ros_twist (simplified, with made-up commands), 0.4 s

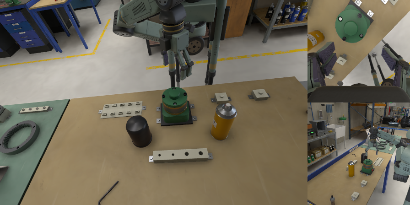R 557 -38 230, 1 0 -100, -65 -76 0, 99. Base. Camera 1030 45 600, -61 -26 -75, -22 96 -15

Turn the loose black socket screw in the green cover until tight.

twist: {linear: {x: -0.001, y: 0.000, z: 0.001}, angular: {x: 0.00, y: 0.00, z: 0.00}}
gripper: {position: 0.120}
cmd_vel: {linear: {x: 0.000, y: 0.000}, angular: {z: 0.000}}
